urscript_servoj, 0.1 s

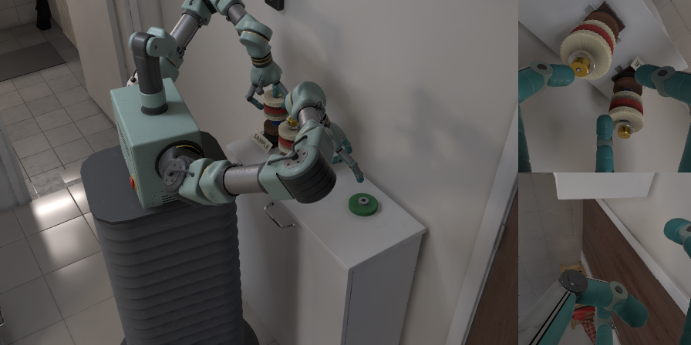R joints 137 52 -114 131 -115 100 -123, 432 -259 320, 41 -11 -91, 88 -22 42, 91, tips 0 27 98, 58 33 147, -58 33 147. L joints 124 35 -100 126 -104 99 -126, 405 129 297, 22 1 -98, -97 6 -22, 62, tips 0 39 140, 33 -20 140, -34 -19 141. Torso joints 450. Base. Camera -183 -1300 1307, 27 72 -64, 93 -37 -2
servoj([2.3959, 0.9077, -1.9872, 2.2796, -2.0086, 1.7400, -2.1386]) # right
rq_move(91) # right
set_thumb([0.000, 0.027, 0.098]) # right
set_index([0.058, 0.033, 0.147]) # right
set_middle([-0.058, 0.033, 0.147]) # right
servoj([2.1725, 0.6144, -1.7490, 2.1927, -1.8212, 1.7263, -2.1979]) # left
rq_move(144) # left
set_thumb([0.000, 0.039, 0.140]) # left
set_index([0.033, -0.020, 0.140]) # left
set_middle([-0.034, -0.019, 0.141]) # left
set_torso([0.450])
set_base([0.000, 0.000, 0.0000])

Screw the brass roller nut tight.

servoj([2.3945, 0.9068, -1.9880, 2.2775, -2.0092, 1.7391, -2.1395]) # right
set_thumb([0.000, 0.028, 0.099]) # right
set_index([0.059, 0.033, 0.147]) # right
set_middle([-0.059, 0.034, 0.147]) # right
servoj([2.2689, 0.6508, -1.6619, 2.4234, -1.8403, 1.7238, -2.1050]) # left
rq_move(143) # left
set_index([0.034, -0.020, 0.140]) # left
set_middle([-0.034, -0.020, 0.141]) # left
set_base([0.000, 0.000, 0.0001])
